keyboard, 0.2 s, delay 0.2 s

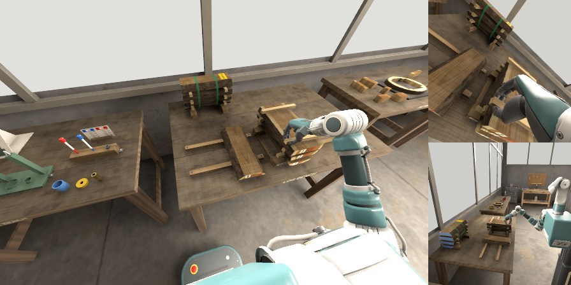R 320 462 400, 0 100 3, -25 -3 97, 13, tips 15 32 124, 24 60 126, 7 60 126, -10 43 56, -22 42 51. Base. Head -15 50. Camera 647, 0 77 64, 100 0 0

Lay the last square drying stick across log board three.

> d2 f3 thumb 0 -10 3 index 1 6 2 middle 1 6 2
